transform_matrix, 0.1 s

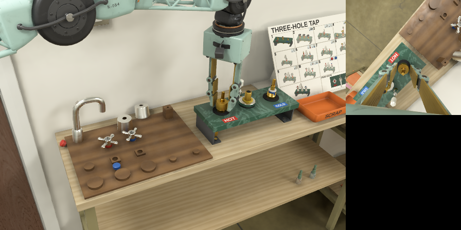R 1136 216 114, 3 1 -100, -56 83 -1, 48. Camera 588 -576 720, 35 74 -57, 91 -42 1
matrix: -0.830 -0.557 0.027 1.136 -0.557 0.830 0.007 0.216 -0.027 -0.009 -1.000 0.114; gripper: 0.048

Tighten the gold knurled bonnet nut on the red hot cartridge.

matrix: -0.582 -0.813 0.026 1.136 -0.813 0.582 0.008 0.217 -0.022 -0.016 -1.000 0.115
